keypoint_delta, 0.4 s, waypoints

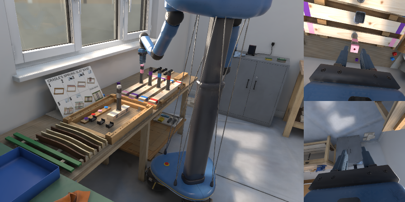R 722 428 2039, 24 81 53, -91 0 41, 44. L -44 550 2041, 0 100 0, -48 0 -88, 38. Base. Camera 790, 3 41 91, 100 -7 0

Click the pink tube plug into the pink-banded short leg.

R500500500 L500505500500500500500499500 B500500500
